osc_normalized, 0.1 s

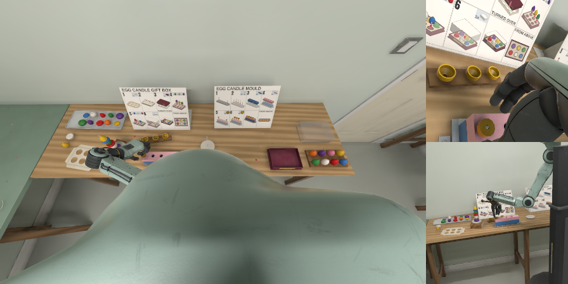R 493 330 923, 0 0 -100, 68 -73 0, 54, tips 19 19 149, 31 93 150, 8 92 150, -13 48 79. Base. Camera 90 -14 1714, 43 -10 -90, -23 -97 0

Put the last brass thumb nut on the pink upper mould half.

[0.006, -0.007, 0.044, 0.010, -0.017, -0.014, 0.05, 0.000, 0.000, 0.000, 0.000, 0.000, 0.000, 0.000, 0.000, 0.000, 0.000, 0.000, 0.000, 0.000, 0.000, 0.000]
